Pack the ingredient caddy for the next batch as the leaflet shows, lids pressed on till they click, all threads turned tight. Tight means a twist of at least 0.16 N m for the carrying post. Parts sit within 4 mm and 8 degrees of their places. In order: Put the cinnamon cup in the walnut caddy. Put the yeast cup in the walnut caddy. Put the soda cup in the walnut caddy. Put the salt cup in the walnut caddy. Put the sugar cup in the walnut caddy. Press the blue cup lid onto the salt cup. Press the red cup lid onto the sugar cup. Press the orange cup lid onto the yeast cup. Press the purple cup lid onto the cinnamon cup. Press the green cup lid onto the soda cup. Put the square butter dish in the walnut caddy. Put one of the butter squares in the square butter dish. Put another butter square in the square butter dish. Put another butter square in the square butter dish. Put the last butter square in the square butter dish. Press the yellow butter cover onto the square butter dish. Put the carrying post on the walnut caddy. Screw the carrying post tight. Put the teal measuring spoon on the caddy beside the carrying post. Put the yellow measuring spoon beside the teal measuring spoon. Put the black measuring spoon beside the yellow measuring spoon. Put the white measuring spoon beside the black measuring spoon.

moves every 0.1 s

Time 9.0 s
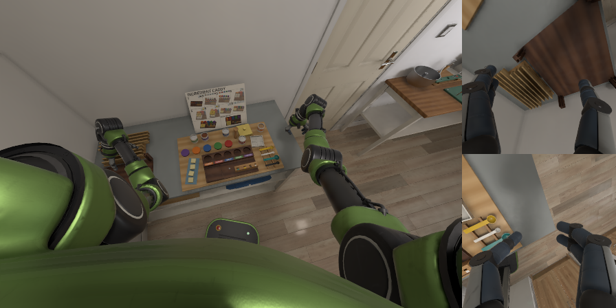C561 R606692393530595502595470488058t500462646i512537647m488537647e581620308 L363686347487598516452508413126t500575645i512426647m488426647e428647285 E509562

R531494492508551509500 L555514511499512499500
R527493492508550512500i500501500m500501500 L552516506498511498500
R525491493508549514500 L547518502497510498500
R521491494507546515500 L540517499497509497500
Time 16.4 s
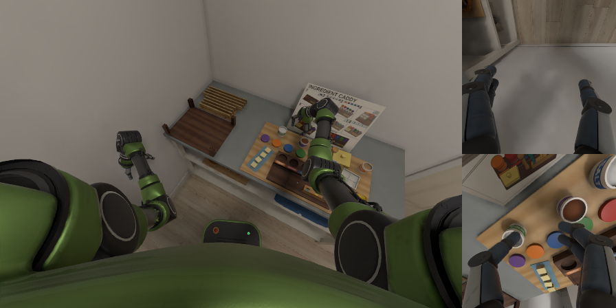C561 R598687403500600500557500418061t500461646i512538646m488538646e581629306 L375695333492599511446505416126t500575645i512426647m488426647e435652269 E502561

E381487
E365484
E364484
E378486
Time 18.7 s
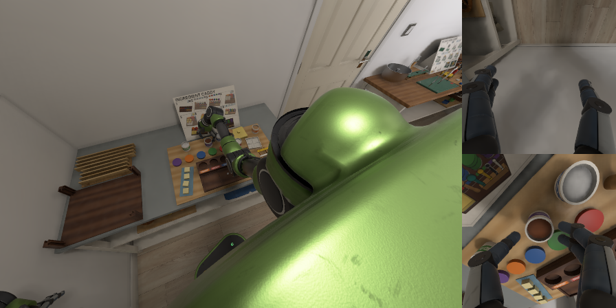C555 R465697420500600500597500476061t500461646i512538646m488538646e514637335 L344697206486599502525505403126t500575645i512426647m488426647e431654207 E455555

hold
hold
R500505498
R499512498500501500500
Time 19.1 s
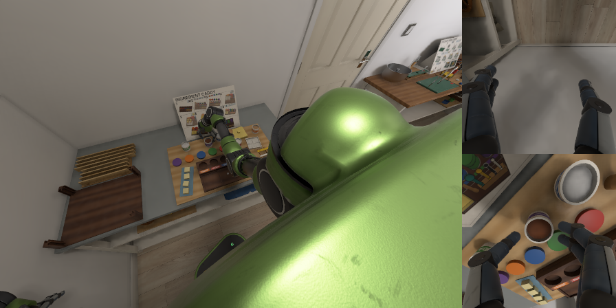C555 R465698419500600500597500476061t500461646i512538646m488538646e514637335 L344697206486599502525505403126t500575645i512426647m488426647e431654207 E455555

R499518498
R499518499
R500513499
hold
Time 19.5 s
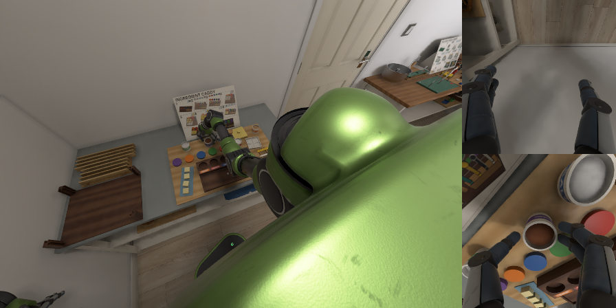C555 R465704419501600500597499476061t500461646i512538646m488538646e513637335 L344697206486599502525505403126t500575645i512426647m488426647e432654207 E455555

hold
hold
Rt500504500i500496500m500496500
Rt500505500i500495500m500495500
Rt500505500i500495500m500495500
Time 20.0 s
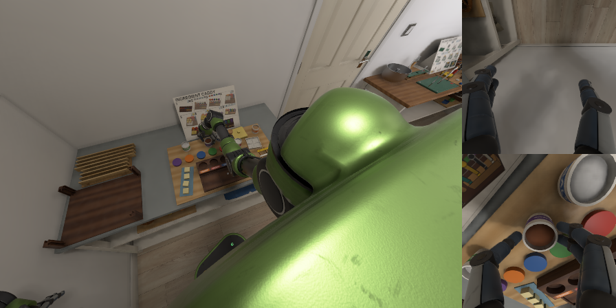C555 R465704419500600500597500476054t500465646i512535646m488535646e513637335 L344697206486599502525505403126t500575645i512426647m488426647e431654207 E455555

Rt500505500i500495500m500495500
Rt500505500i500495500m500495500
Rt500505500i500495500m500495500
Rt500501500i500499500m500499500
Rt500507498i500495499m500495499
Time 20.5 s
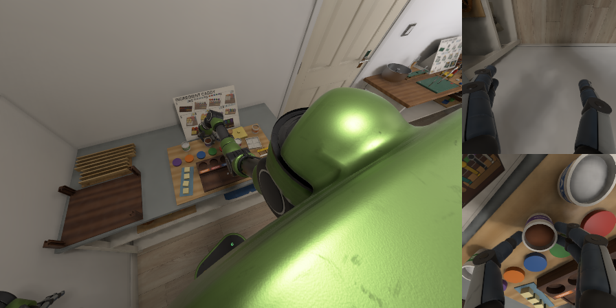C555 R465704419500600500597500476047t500468646i512532647m488531647e513637335 L344697206486599502525505403126t500575645i512426647m488426647e431654207 E455555

Rt500514496i500490498m500490498
Rt500517495i500487497m500487497
R501498499
R501492499t500516496i500485497m500486497
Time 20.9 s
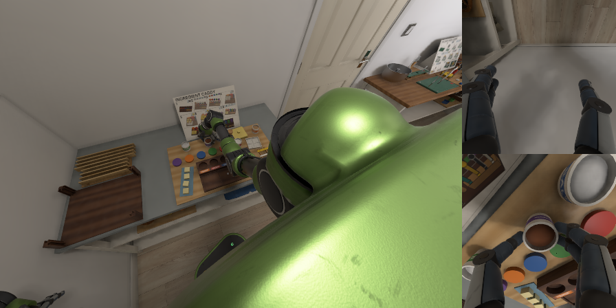C555 R465704419500600500597500476044t500470645i512532647m488531647e513637335 L344697206486599502525505403126t500575645i512426647m488426647e432654207 E455555

R504485498500502500500
R516477494500507500500
R531474488500511500500
R548479482500515500500
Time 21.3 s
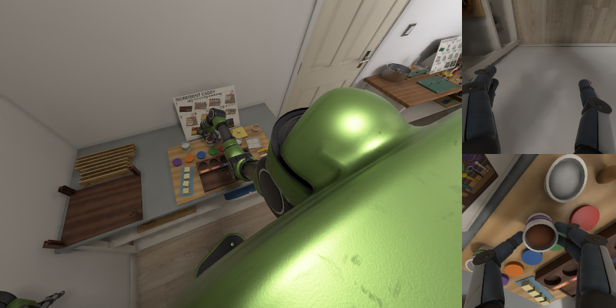C555 R470697417500600500595500468044t500470645i512531647m488531647e516640331 L344697206486599502525505403126t500575645i512426647m488426647e432654207 E455555

R558485479500517500500
R565491477500519500500
R567494476500519500500
R567495476500520500500
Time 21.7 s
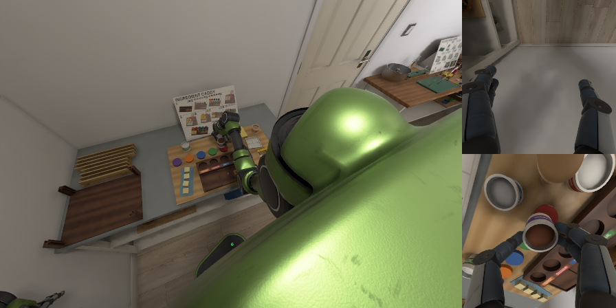C555 R490694410500600500586500449044t500470645i512531647m488531647e525648319 L344697206486599502525505403126t500575645i512426647m488426647e431654207 E455555

R567496475499519499500
R567495475499519499500
R567496476499519499500
R563496477500518500500
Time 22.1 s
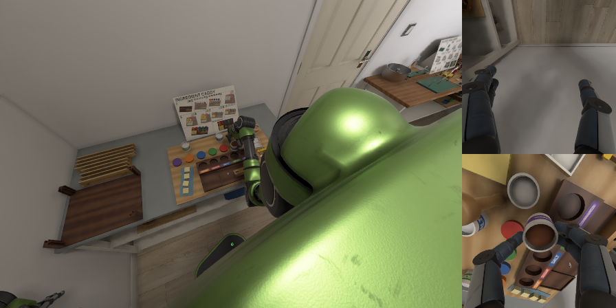C555 R512693403500600500573500432044t500470645i512531647m488531647e532653308 L344697206486599502525505403126t500575645i512426647m488426647e431654207 E455555

R557498479500517500500
R543502484500513499500
R528505489
R514505494500504499500
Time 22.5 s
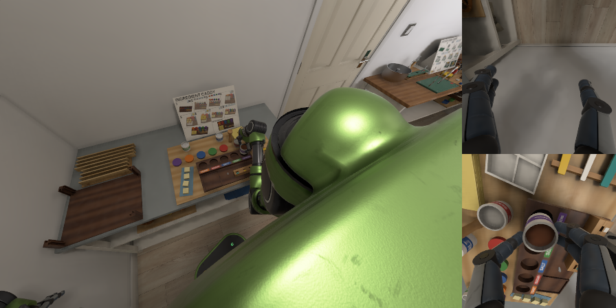C555 R525694398500600500564500423044t500470645i512531647m488531647e535655300 L344697206486599502525505403126t500575645i512426647m488426647e431654207 E455555

hold
R502501499
hold
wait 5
R499501500499500500500
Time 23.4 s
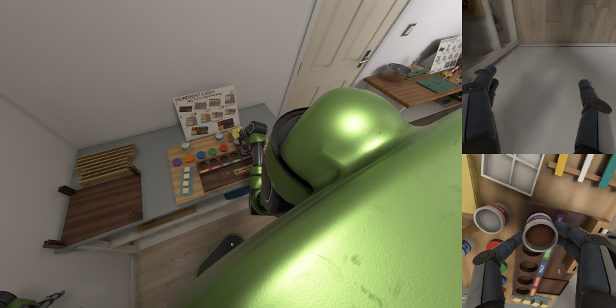C555 R526695398500600500563500422044t500470645i512531647m488531647e535656299 L344697206486599502525505403126t500575645i512426647m488426647e431654207 E455555

R499503500498500499500
R499505499
R499505499
R500505499500500499500
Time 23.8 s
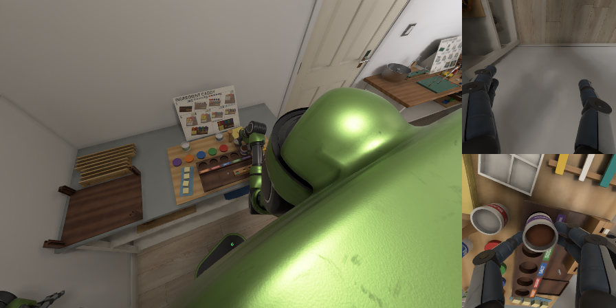C555 R525696398501600498563498422044t500470645i512531647m488531647e535655300 L344697206486599502525505403126t500575645i512426647m488426647e431654207 E455555

R500506499
R501511499
R500516499
R500514499
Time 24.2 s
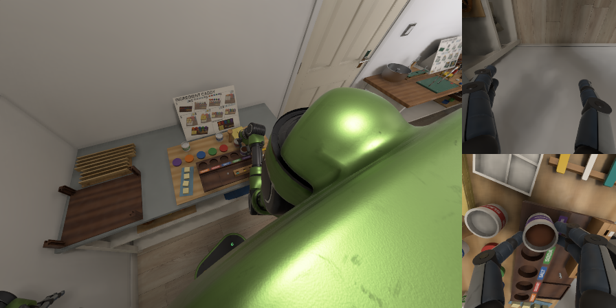C555 R525699398502600498563497422044t500470645i512531647m488531647e535656299 L344697206486599502525505403126t500575645i512426647m488426647e431654207 E455555

hold
hold
R501500499
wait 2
Rt500508499i500493499m500493499
R501499500t500501500i500500501m500499500
Rt500499500i500501500m500502500
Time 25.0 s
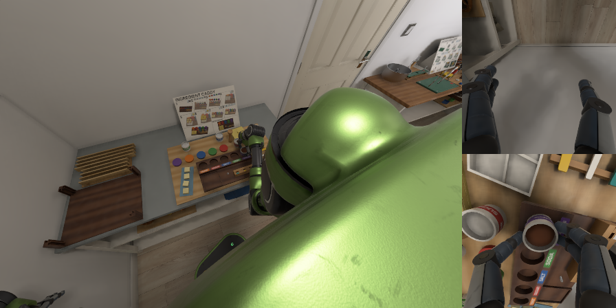C555 R525701398502600498563497422047t500469645i512533647m488532647e535656299 L344697206486599502525505403126t500575645i512426647m488426647e431654207 E455555

Rt500498500i500503500m500503500
Rt500497500i500504500m500504500
R501497499t500493500i500506500m500506500
R500492499t500493500i500504500m500504500
R501485499
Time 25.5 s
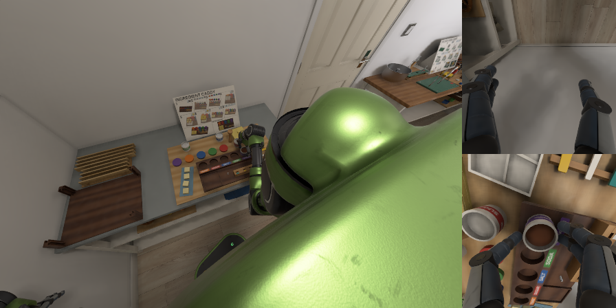C555 R525701398502600498563497422058t500463645i512538647m488537647e535656299 L344697206486599502525505403126t500575645i512426647m488426647e431654207 E455555

R503480502500501500500m500501500
R507477506500502500500
R518481518500504500500
R530489530500506501500
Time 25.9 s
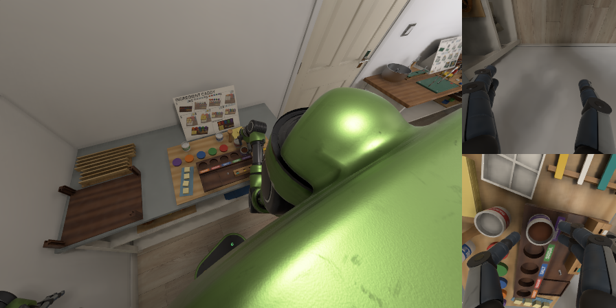C555 R527694400502600499561498421061t500461645i512538647m488538647e535655302 L344697206486599502525505403126t500575645i512426647m488426647e431654207 E455555

R540496544500508501500
R545500554501509501500
R544502562501510500500
R540503567501511500500
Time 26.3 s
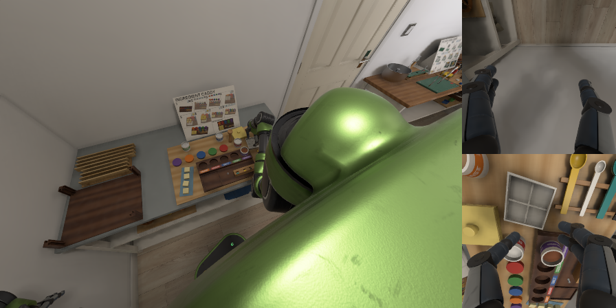C555 R540694416501600498554498416061t500461645i512538647m488538647e539650317 L344697206486599502525505403126t500575645i512426647m488426647e431654207 E455555

R530503571502511500500
R520502573502511500500
R512502570502510500500
R507503563502509500500
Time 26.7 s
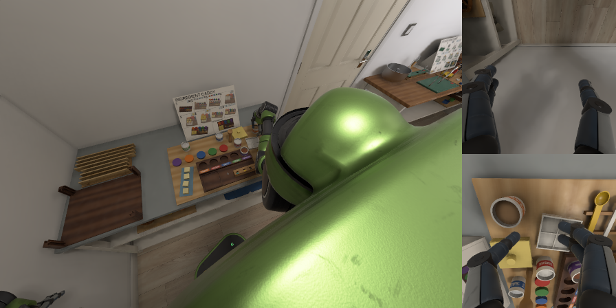C555 R548695439500600498543499410061t500461645i512538647m488538647e543637338 L344697206486599502525505403126t500575645i512426647m488426647e431654207 E455555

R503505546502506500500
R501507528502504500500
hold
R499503504
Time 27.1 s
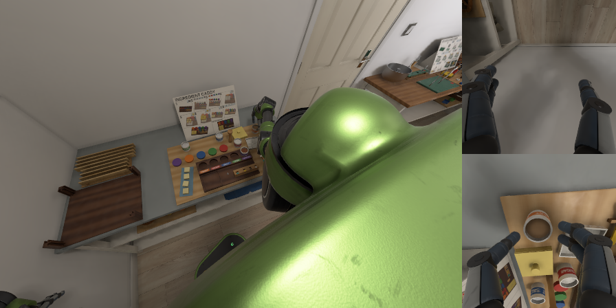C555 R549698451500600499538500407061t500461645i512538647m488538647e544625350 L344697206486599502525505403126t500575645i512426647m488426647e431654206 E455555

R499500500
hold
hold
hold
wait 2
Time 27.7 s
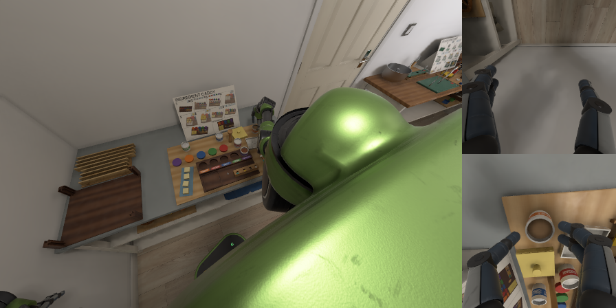C555 R549698451500600500538500407061t500461645i512538647m488538647e544625351 L344697206486599502525505403126t500575645i512426647m488426647e431654207 E455555

R500498498
hold
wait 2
R500505498
R500511498
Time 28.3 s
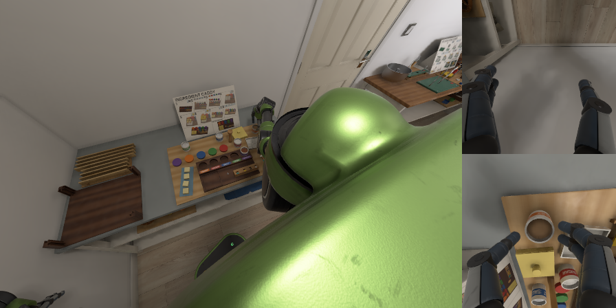C555 R549699451500600500538500407061t500461645i512538647m488538647e544625351 L344697206486599502525505403126t500575645i512426647m488426647e431654207 E455555

R500516498
R500517498
R500512498
hold
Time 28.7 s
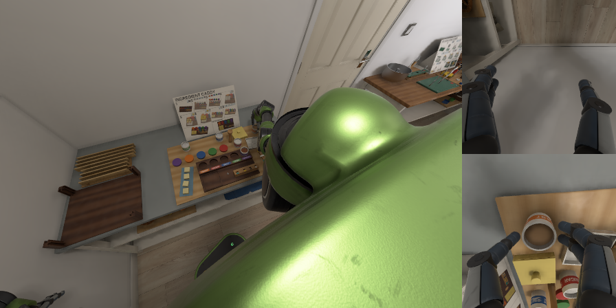C555 R549704451500600500538500407061t500461645i512538647m488538647e544623352 L344697206486599502525505403126t500575645i512426647m488426647e431654207 E455555

hold
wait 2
Rt500505501i500495500m500495500
hold
Rt500505500i500495500m500495500
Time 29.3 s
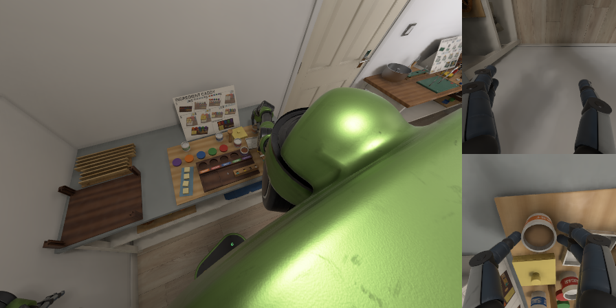C555 R549704451500600500538500407055t500464646i512535647m488535647e545623352 L344697206486599502525505403126t500575645i512426647m488426647e431654207 E455555

Rt500505500i500494500m500495500
Rt500506500i500494500m500495500
Rt500501500i500494500m500495500
Ri500499500m500498500
Rt500508498i500495498m500496499
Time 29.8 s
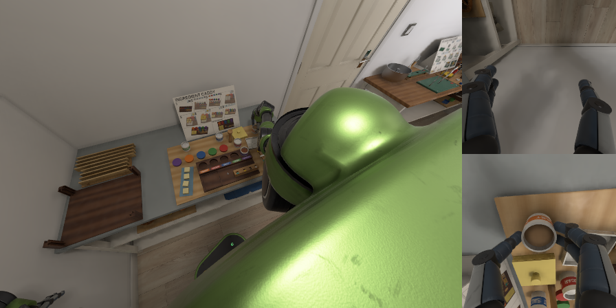C555 R549704451500600500538500407048t500466646i512531647m488530647e545623352 L344697206486599502525505403126t500575645i512426647m488426647e431654207 E455555

Rt500515496i500490497m500492498
Rt500519495i500486497m500488497
R500494499i500486497m500487497
R500487499
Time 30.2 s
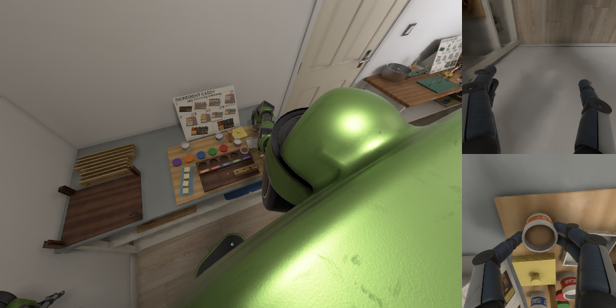C555 R549704451500600500538500407044t500469645i512531647m488530647e545623352 L344697206486599502525505403126t500575645i512426647m488426647e431654207 E455555

R497474496
R493459490
R484453479
R474457464
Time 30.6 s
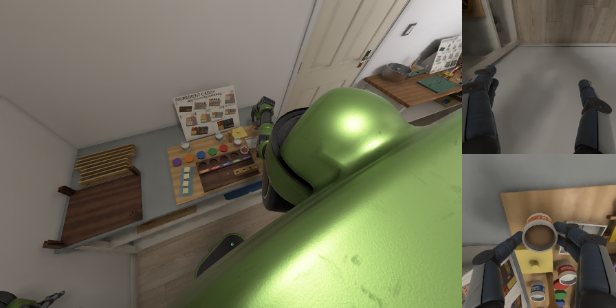C555 R547694449500600501538501407044t500469645i512531647m488530647e543629346 L344697206486599502525505403126t500575645i512426647m488426647e431654206 E455555

R465469452
R459483445
R456493442
R455498442
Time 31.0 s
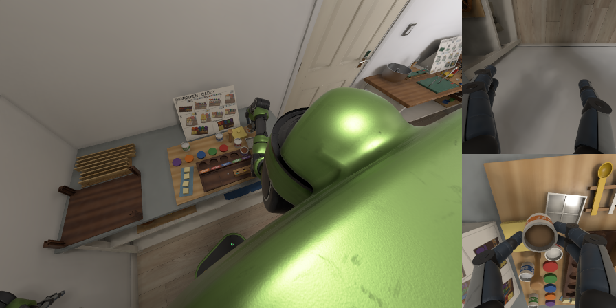C555 R535686433500600501538501407044t500469645i512531647m488530647e537643331 L344697206486599502525505403126t500575645i512426647m488426647e431654207 E455555

R454500443499499500500
R452501444499496500500
R450502445499492500500
R449502446499488500500
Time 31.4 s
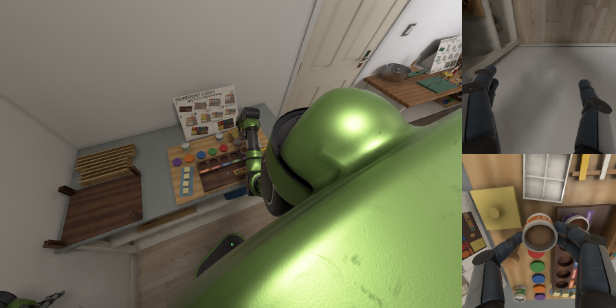C555 R520687416500600501541501409044t500469645i512531647m488530647e532651315 L344697206486599502525505403126t500575645i512426647m488426647e431654207 E455555

R448502448499486500500
R447501450499485500500
R445501453499484501500
R443501455500484501500
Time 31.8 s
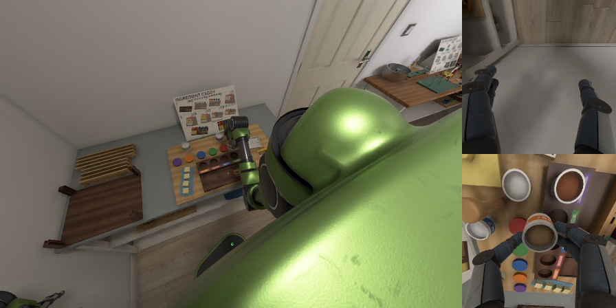C555 R502687400501600500555500416044t500469645i512531647m488530647e530654303 L344697206486599502525505403126t500575645i512426647m488426647e431654207 E455555

R442501457500484501500
R440501459500484501500
R440501461499484501500
R439501462499484501500
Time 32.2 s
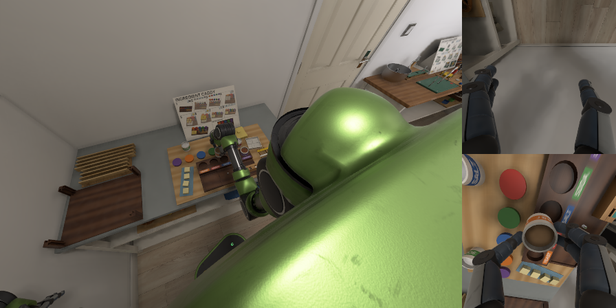C555 R483688387500600501569500428044t500469645i512531647m488530647e528656297 L344697206486599502525505403126t500575645i512426647m488426647e431654207 E455555

R440504463499484500500
R442509464500484500500
R453514470500487501500
R469517480500490501500
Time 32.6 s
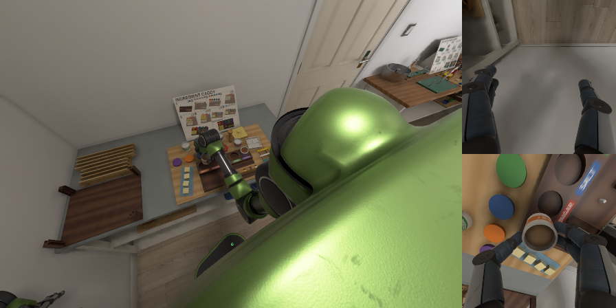C555 R464690375501600501580500441044t500469645i512531647m488530647e525656295 L344697206486599502525505403126t500575645i512426647m488426647e431654207 E455555

R485516489
R494510496
hold
hold
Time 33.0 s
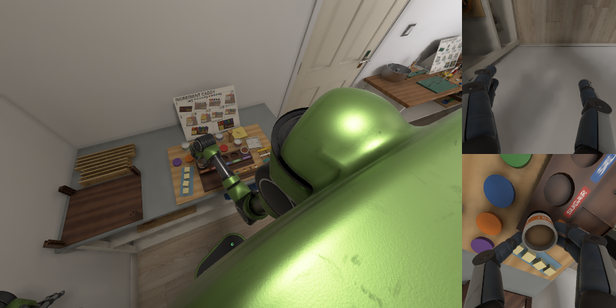C555 R460695373500600500583500445044t500469645i512531647m488530647e525656294 L344697206486599502525505403126t500575645i512426647m488426647e431654207 E455555

hold
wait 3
R502500500
hold
R502500500
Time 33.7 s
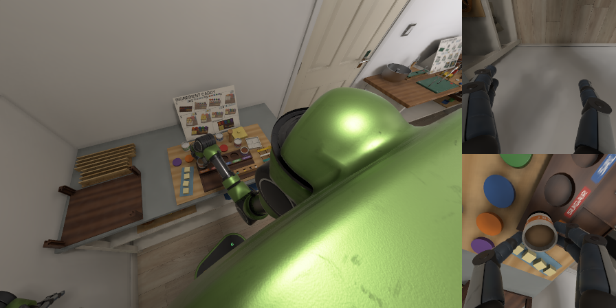C555 R460695373500600500583500445044t500469645i512531647m488530647e525656294 L344697206486599502525505403126t500575645i512426647m488426647e431654207 E455555

R502499500500499500500
hold
hold
hold
R501501500499500500500
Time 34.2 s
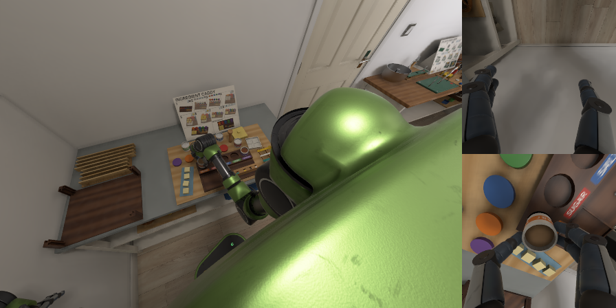C555 R460695373500600500584500445044t500469645i512531647m488530647e525656294 L344697206486599502525505403126t500575645i512426647m488426647e431654207 E455555

R500502500499500499500
R500504500
R500505500
R501506500
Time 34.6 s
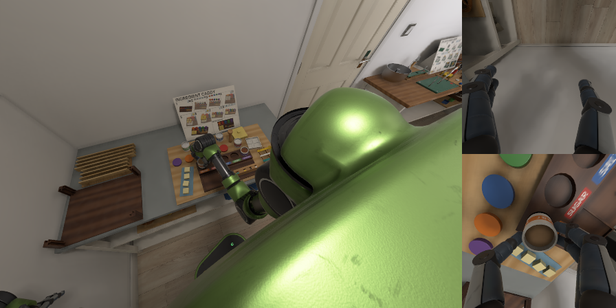C555 R460696373501600499584499445044t500469645i512531647m488530647e524656295 L344697206486599502525505403126t500575645i512426647m488426647e431654207 E455555

R501507499
R502511499
R501515499
R501513500
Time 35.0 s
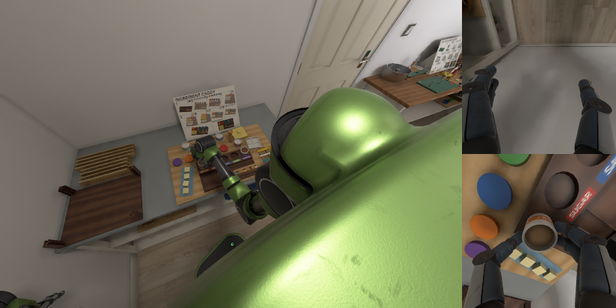C555 R460699373501600499584499445044t500469645i512531647m488530647e525656294 L344697206486599502525505403126t500575645i512426647m488426647e431654207 E455555

R501508500
hold
Rt500516496i500485496m500486496
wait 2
Rt500508499i500493499m500493499
Rt500501500i500500501m500500501
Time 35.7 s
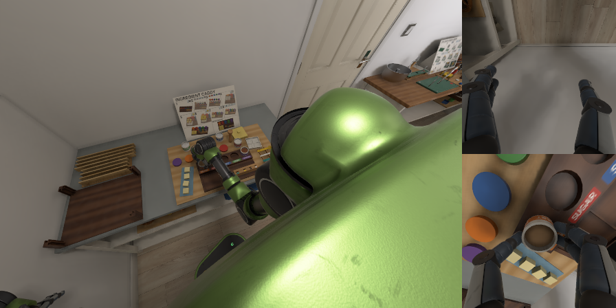C555 R460701373501600499584499445045t500469645i512531647m488530647e525656294 L344697206486599502525505403126t500575645i512426647m488426647e431654207 E455555

Rt500499500i500502500m500502500
R501499499t500498500i500503500m500503500
R501498499t500497500i500503500m500503500
R501497499t500493500i500506500m500507500
R501491500m500506500
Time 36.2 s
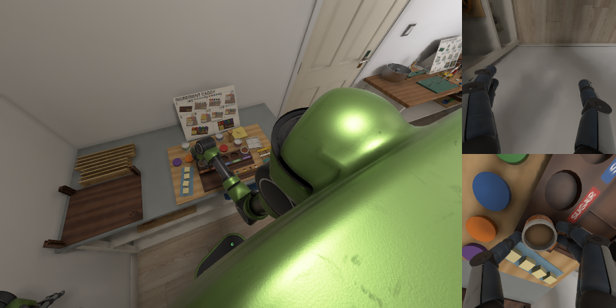C555 R460701373501600499584499445056t500463645i512536647m488536647e525656294 L344697206486599502525505403126t500575645i512426647m488426647e431654207 E455555

R500484500t500496500
R498472503
R494464507500501500500
R483466520500502500500
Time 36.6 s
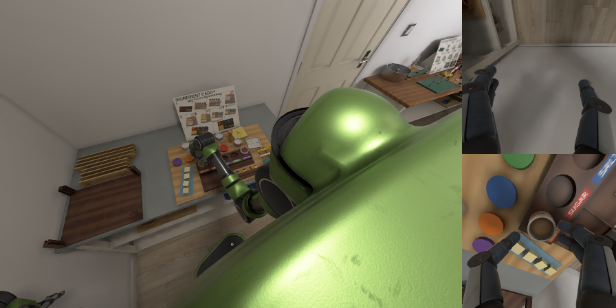C555 R459693374501600499583499445061t500461645i512538647m488539647e524656296 L344697206486599502525505403126t500575645i512426647m488426647e431654207 E455555

R471476534500503500500
R460491547500503500500
R453503555500503501500
R450511558501503501500
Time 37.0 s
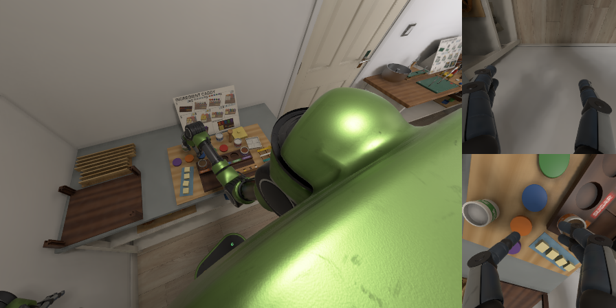C555 R446690389501600499581498442061t500461645i512538647m488539647e513650309 L344697206486599502525505403126t500575645i512426647m488426647e431654207 E455555

R450514559501503501500
R452514555501503501500
R458514549501503501500
R469514535
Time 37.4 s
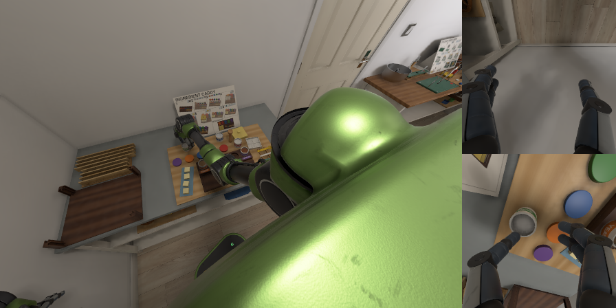C555 R431695406501600499580498439061t500461645i512538647m488539647e499637326 L344697206486599502525505403126t500575645i512426647m488426647e432654207 E455555

R481513522502502501500
R491509511
R498505504
hold
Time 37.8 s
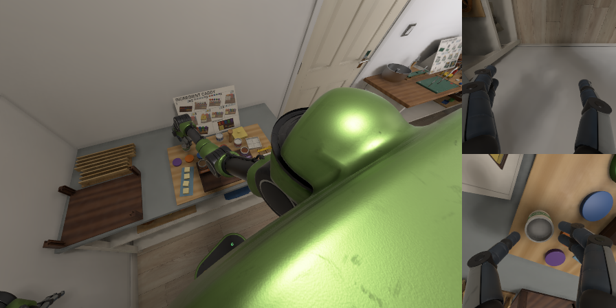C555 R427698410500600500579500438061t500461645i512538647m488539647e494631332 L344697206486599502525505403126t500575645i512426647m488426647e432654207 E455555

R501500500
hold
hold
R501505499
R502511499
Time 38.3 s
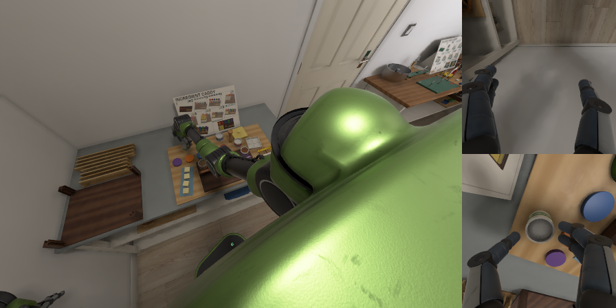C555 R427698411500600500579500438061t500461645i512538647m488539647e494631332 L344697206486599502525505403126t500575645i512426647m488426647e432654207 E455555

R502517499
R502518499
R501513499
hold
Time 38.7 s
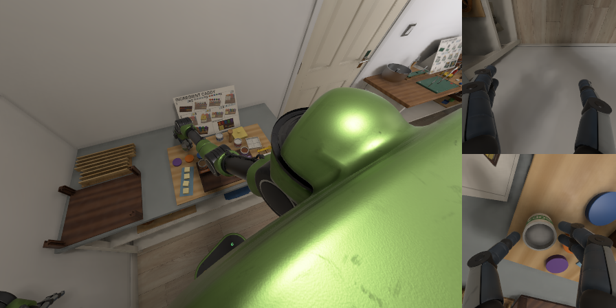C555 R428704411500600500579500438061t500461645i512538647m488539647e494630333 L344697206486599502525505403126t500575645i512426647m488426647e432654207 E455555

hold
hold
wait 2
Rt500504500i500496500m500496500
Rt500505500i500495500m500495500
